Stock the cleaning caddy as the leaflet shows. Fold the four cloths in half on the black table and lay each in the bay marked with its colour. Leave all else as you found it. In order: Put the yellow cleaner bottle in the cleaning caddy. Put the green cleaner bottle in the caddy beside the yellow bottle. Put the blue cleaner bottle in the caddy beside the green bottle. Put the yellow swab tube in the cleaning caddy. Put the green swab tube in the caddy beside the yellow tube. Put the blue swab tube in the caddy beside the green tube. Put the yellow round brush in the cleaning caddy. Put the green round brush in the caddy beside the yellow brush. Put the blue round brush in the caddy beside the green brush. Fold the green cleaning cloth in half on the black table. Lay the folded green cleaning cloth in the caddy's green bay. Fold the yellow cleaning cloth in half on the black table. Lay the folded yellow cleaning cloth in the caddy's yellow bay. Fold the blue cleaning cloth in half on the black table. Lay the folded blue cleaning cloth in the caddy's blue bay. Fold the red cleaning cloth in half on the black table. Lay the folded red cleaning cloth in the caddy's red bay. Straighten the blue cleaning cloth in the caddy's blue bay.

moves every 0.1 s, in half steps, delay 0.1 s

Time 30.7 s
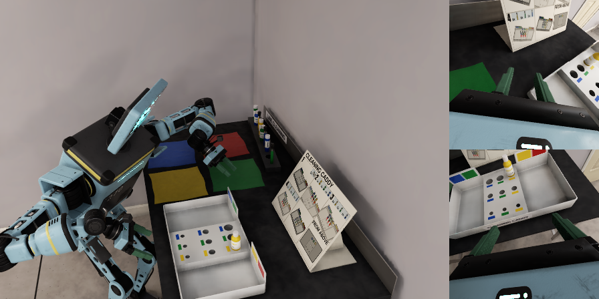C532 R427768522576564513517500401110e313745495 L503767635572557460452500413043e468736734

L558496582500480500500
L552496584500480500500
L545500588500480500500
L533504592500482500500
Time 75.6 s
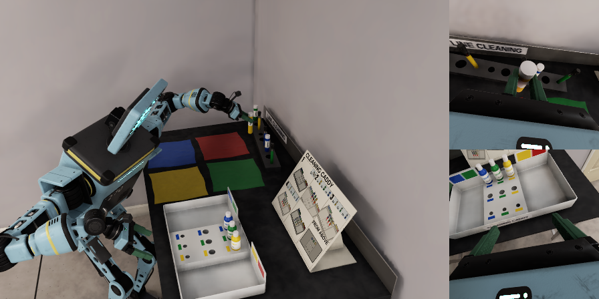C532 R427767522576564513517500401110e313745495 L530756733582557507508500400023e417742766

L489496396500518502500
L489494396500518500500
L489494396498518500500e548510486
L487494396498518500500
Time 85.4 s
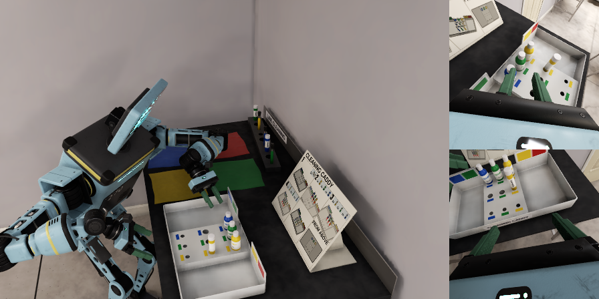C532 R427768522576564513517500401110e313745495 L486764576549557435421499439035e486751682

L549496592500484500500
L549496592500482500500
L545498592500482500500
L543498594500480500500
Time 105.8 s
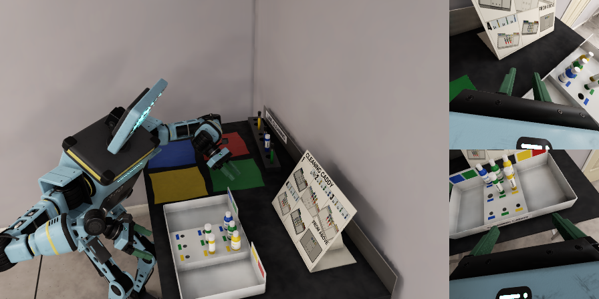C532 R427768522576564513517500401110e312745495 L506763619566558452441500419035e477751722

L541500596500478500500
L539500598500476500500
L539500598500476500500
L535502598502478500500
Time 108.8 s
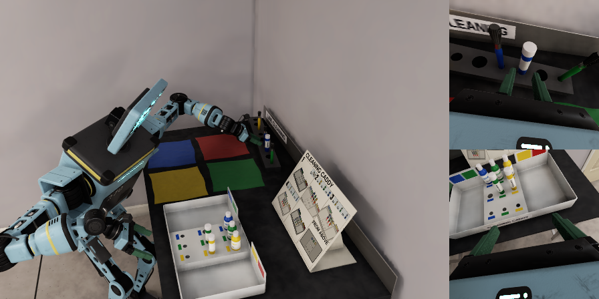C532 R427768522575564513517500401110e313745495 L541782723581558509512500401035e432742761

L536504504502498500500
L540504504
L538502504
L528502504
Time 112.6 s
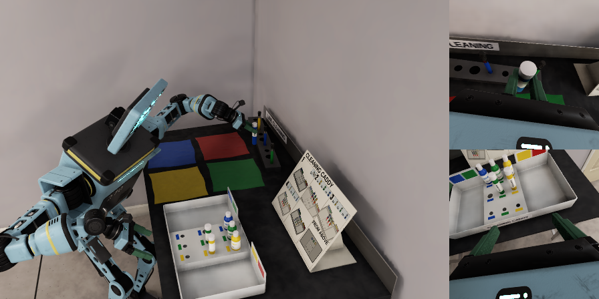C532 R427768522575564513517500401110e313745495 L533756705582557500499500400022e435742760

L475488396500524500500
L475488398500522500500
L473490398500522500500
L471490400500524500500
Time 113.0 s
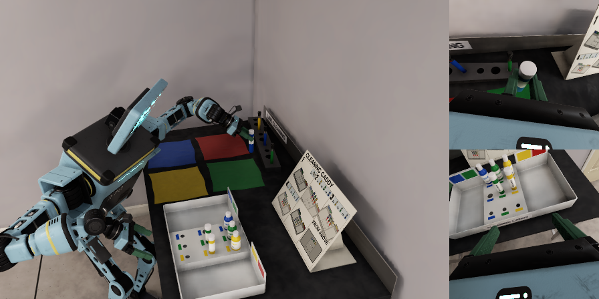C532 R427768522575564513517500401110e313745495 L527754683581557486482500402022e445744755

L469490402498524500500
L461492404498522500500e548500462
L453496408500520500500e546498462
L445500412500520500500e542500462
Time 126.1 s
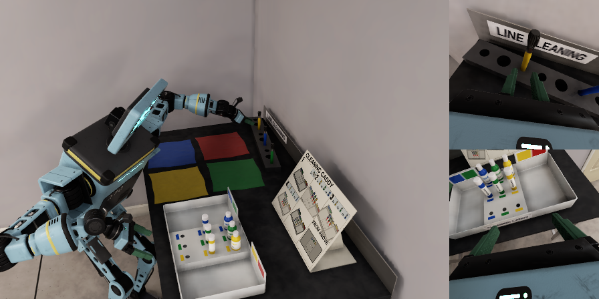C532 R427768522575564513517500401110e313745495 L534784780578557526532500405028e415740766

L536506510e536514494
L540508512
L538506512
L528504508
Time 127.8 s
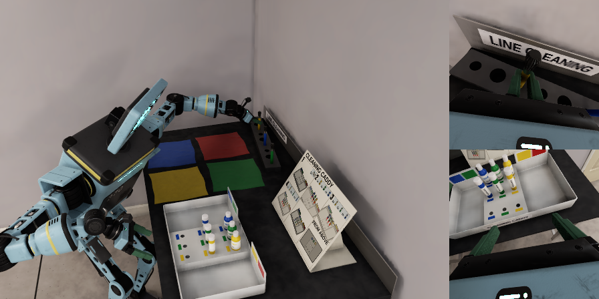C532 R427768522575564513517500401110e313745495 L546786784578557526532500405014e427743763

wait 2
L500496500
L500492500
L500486500
L500480500
L500478500
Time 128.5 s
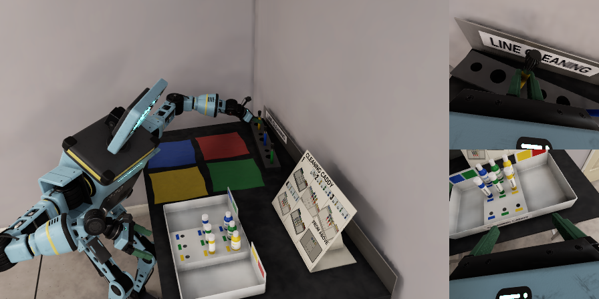C532 R427768522575564513517500401110e313745495 L546784784578557526532500405013e427743763

L500476500
L500472500
L498468500
L494462498
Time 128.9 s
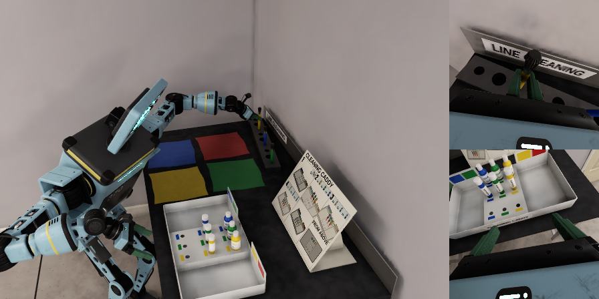C532 R427768522575564513517500401110e313745495 L546778784578557526532500405013e426742764

L488456494e488504504
L474454490e474498506
L458454484e460494510
L448456472500502502500
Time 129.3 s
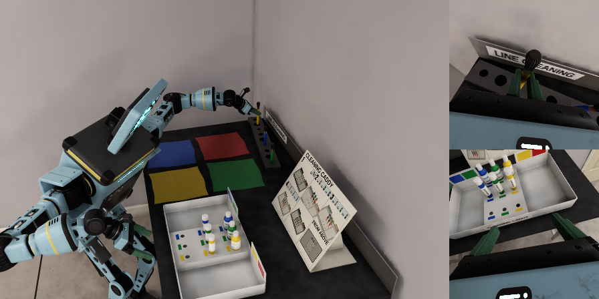C532 R427768522575564513517500401110e313745495 L544770783578557526532500405013e423741764

L448462460500504500500
L460476438500508500500
L474484420500512500500
L485490406500516502500e494500500
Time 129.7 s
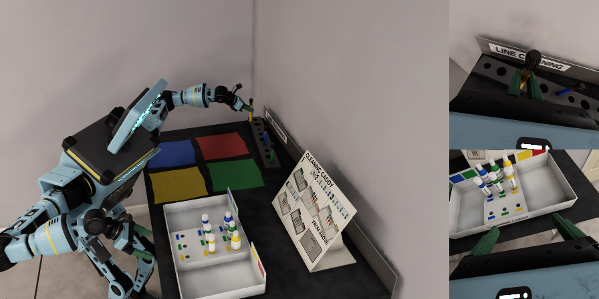C532 R427768522575564513517500401110e313745495 L532761774578557524529500404013e412739766

L491494400500518502500e502506500
L493494396500518500500e508506500
L491494396498518500500e514500498
L491496396500518500500e516500498
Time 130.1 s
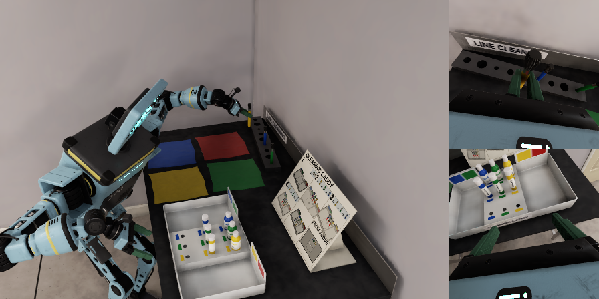C532 R427767522576564513517500401110e313745495 L530759752581557515517501402013e412740766

L491496398500518500500e524502496
L491494398500518500500e526502496
L491494396500518500500e534506494
L491496398500516500500
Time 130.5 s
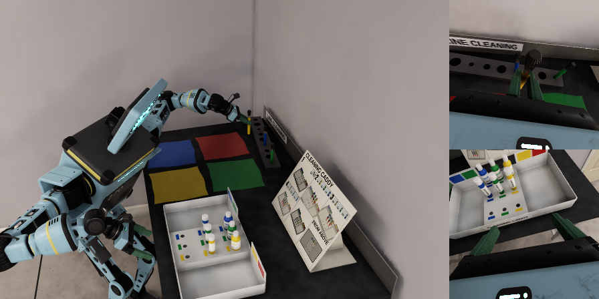C532 R427768522575564513517500401110e313745495 L528758729582557503504500400013e417740766

L491494398498516500500
L491494398500518500500
L491494398500518500500
L491494398500518500500
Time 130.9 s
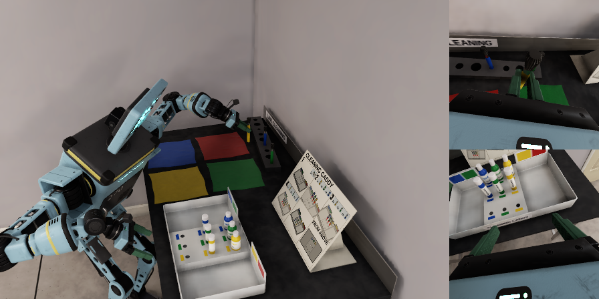C532 R427768522575564513517500401110e313745495 L526756707582557493491501400013e426741763

L489494398500518500500
L489494398500516500500
L489494398500516500500
L489496398498518500500
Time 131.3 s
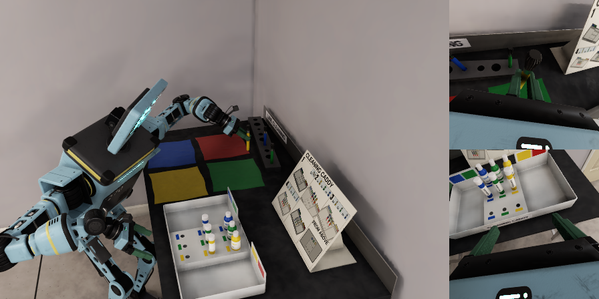C532 R427768522575564513517500401110e313745495 L524755687580557484480500402013e441743758

L485496398498518500500
L473496404500518500500e564510454
L461498408500518500500e552504456
L449498414500520500500e544502458
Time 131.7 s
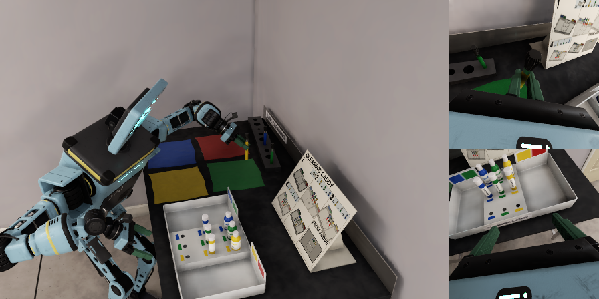C532 R427768522575564513517500401110e313745495 L520754662577558472465500406013e456746748

L440502418500520500500e540500458
L436502420500518500500
L436500420500518500500
L436502420500520502500
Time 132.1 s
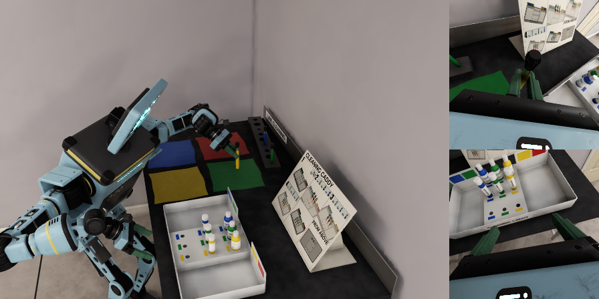C532 R427767522575564513517500401110e313745495 L508754643572557461452500412013e465746738

L436502420500520500500
L436502420500520500500
L436502418500518500500
L434502418500518500500e537490414
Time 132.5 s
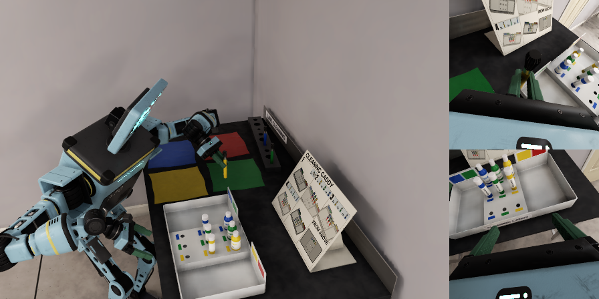C532 R427768522575564513517500401110e313745495 L493754626565558451440500420013e476747724

L434502420500520500500e532492416
L434500420498520500500e525496410
L438502426498518502500e519496414
L462500454500512500500
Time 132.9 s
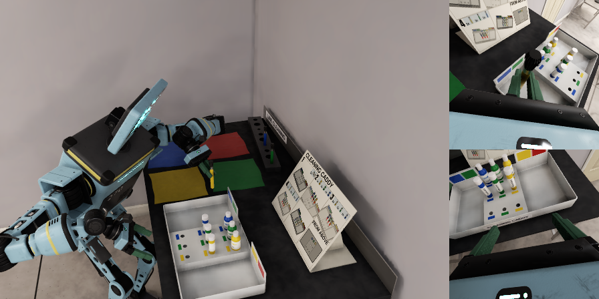C532 R427768522575564513517500401110e313745495 L479755608558557442429500429013e483746704

hold
hold
hold
hold
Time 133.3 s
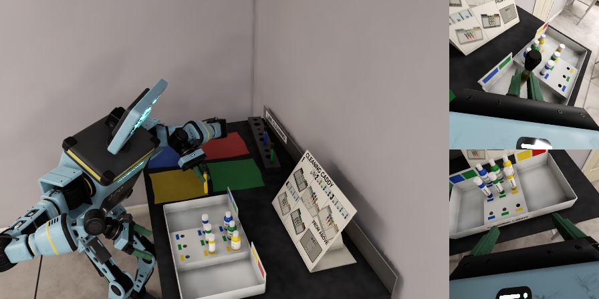C532 R427767522575564513517500401110e313745495 L474755602555557439425500433013e485745697

hold
L472502466500508500500
L444502432500516500500
L434502418500518500500
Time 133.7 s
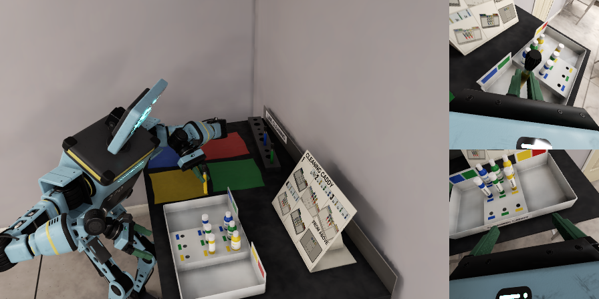C532 R427768522575564513517500401110e313745495 L474755601554557439425500434013e485745694

L432502418500518500500
L432500420500520500500
L434500422500520500500
L436502422498518502500
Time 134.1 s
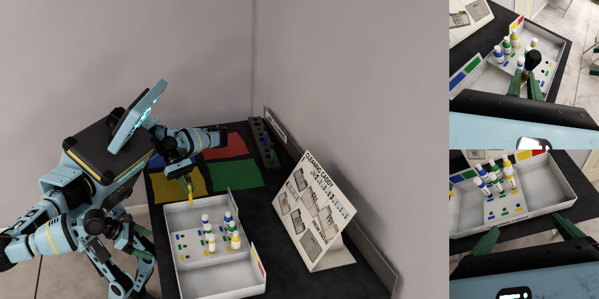C532 R427768522575564513517500401110e313745495 L457755581544558431416500446013e485744673

L442504422498518502500
L460510422500516500500
L482516424500510500500
L508524424
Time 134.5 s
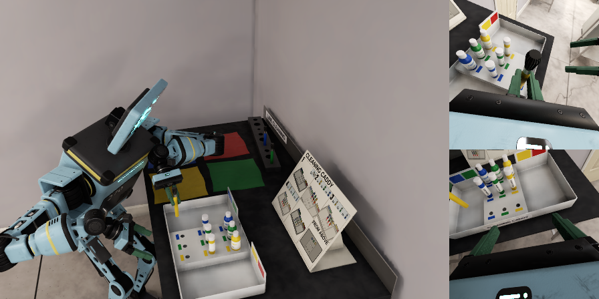C532 R427768522575564513517500401110e313745495 L445757564534558426409500458013e481744656

L526528424498502500500
L534530424
L534532426
L532532430
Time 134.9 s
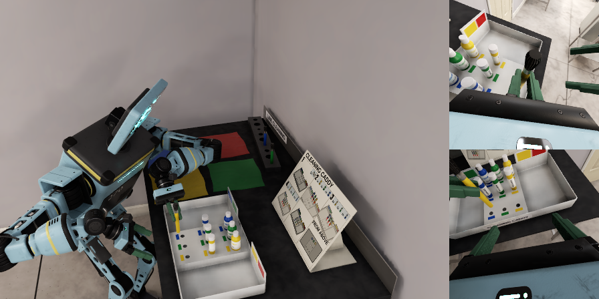C532 R427768522575564513517500401110e313745495 L449762547533558425408499460013e478747648

L530532438
L526532452500500500500
L520532466
L512524480
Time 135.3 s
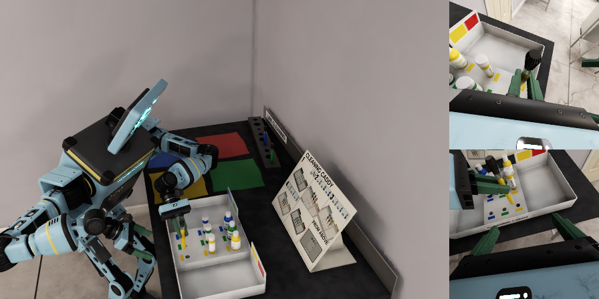C532 R427768522575564513517500401110e313745495 L454768534533558425408500460013e474751641

L508514490
L504508496
hold
hold
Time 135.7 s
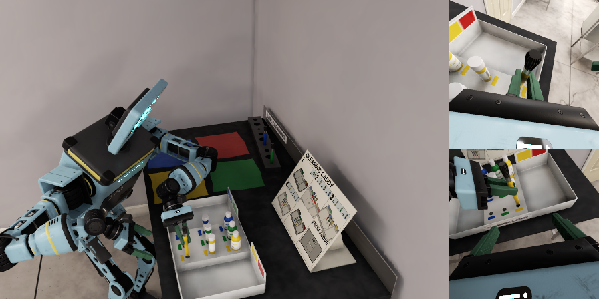C532 R427768522575564513517500401110e313745495 L457773530533558425408500460013e473752640

hold
L500502502
L500506504
L502510504
L502510504
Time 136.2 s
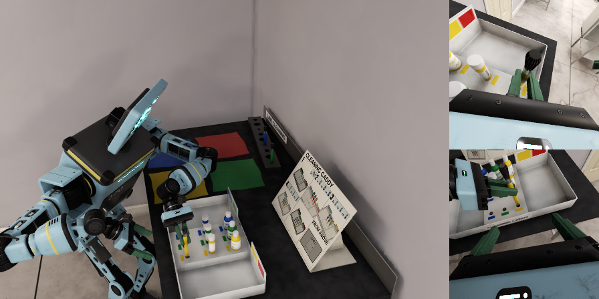C532 R427768522575564513517500401110e313745495 L457774530533558425408499460013e473753640

L502508504
L502506502
hold
hold
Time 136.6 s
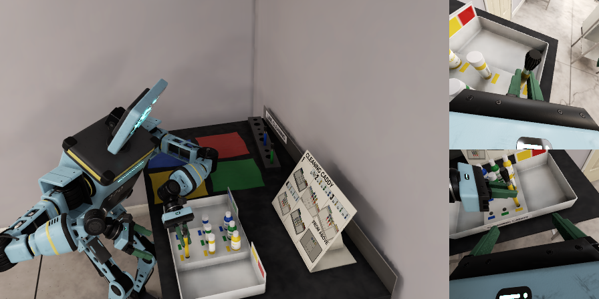C532 R427768522575564513517500401110e313745495 L457776531532558425408499460013e474754641

L500500500
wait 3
L500502500
L500508498
L500512498
L500514500
L500518500
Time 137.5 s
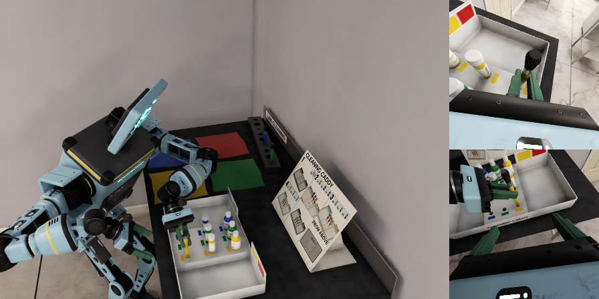C532 R427768522575564513517500401110e313745495 L457777531533558425408499460013e474755641

L500522500
L500524500
L500522500
L500520502
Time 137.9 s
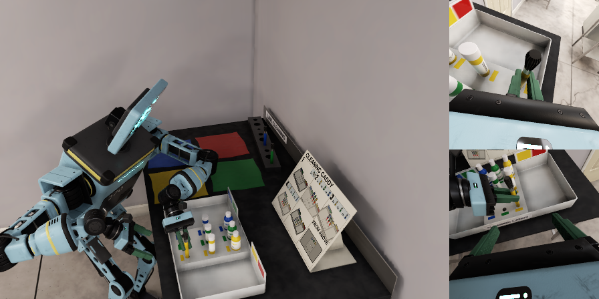C532 R427768522575564513517500401110e313745495 L457782531533558425408499460013e474757641

L502518502
L500514500
L500508498
L500508500
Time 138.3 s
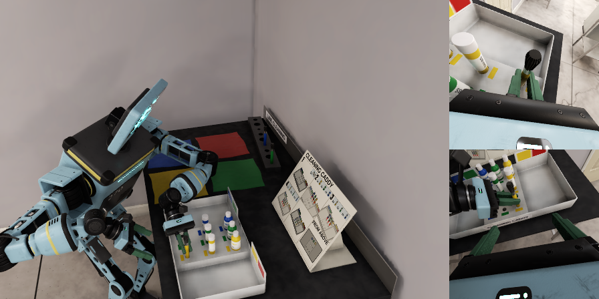C532 R427768522575564513517500401110e313745495 L457785531533557425408499460013e474759642

hold
L500508500502500500500
hold
hold
L500508498502500500518
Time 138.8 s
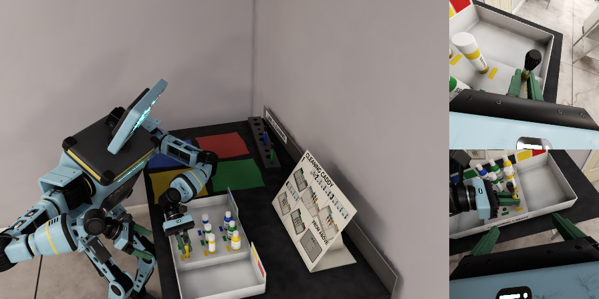C532 R427768522576564513517500401110e313745495 L457785531533557425408500460013e474760642

hold
hold
hold
hold
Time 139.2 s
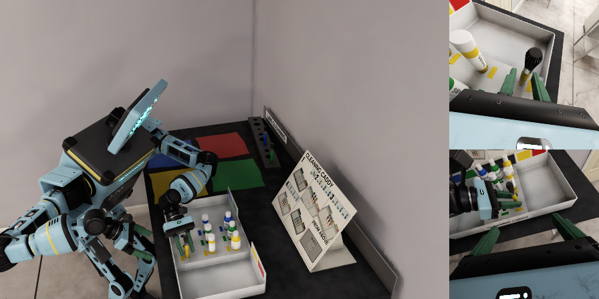C532 R427768522575564513517500401110e313745495 L457787530533558425408500460031e473760641

hold
hold
hold
L498496506
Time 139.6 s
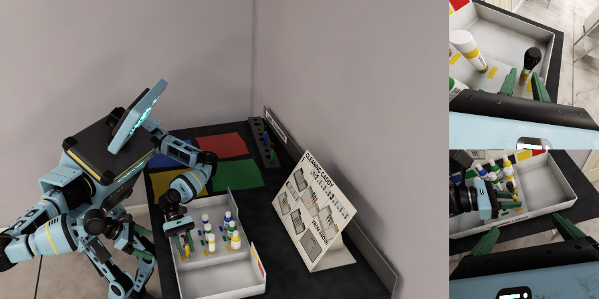C532 R427768522575564513517500401110e313745495 L457786531533558425408500460031e473760641

L496492510
L494486518e504502508
L490478524
L486472528
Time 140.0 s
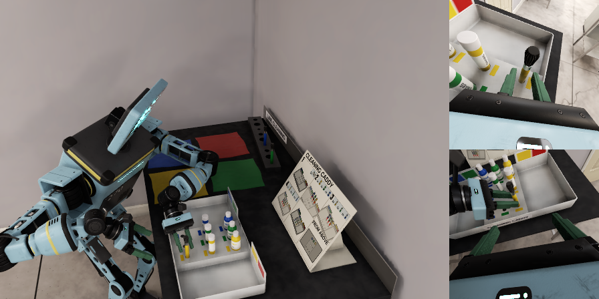C532 R427767522576564513517500401110e313745495 L456784534533558425408500460031e474760643

L486464532
L484452538
L484442542
L490440548500498500500
